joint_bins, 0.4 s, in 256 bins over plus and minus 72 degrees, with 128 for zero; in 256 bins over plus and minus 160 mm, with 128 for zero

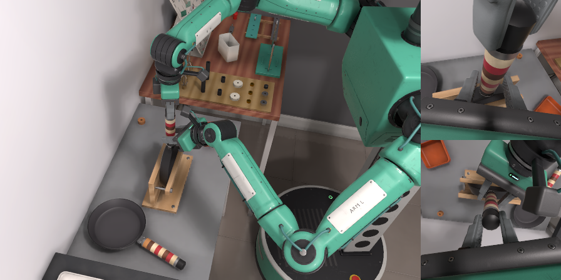R joints 100 7 -99 65 -77 87 -127, 689 16 353, 0 0 -100, -6 100 0, 28. L joints 50 27 -58 102 -147 55 -152, 689 15 247, 66 -49 -57, -59 -80 1, 42. Torso joints 667. Base. Camera 660 837 1145, -8 -66 -74, -100 5 6

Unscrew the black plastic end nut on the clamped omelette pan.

127 128 129 129 127 129 88 99 128 128 128 128 128 128 128 97 128 128 128 128
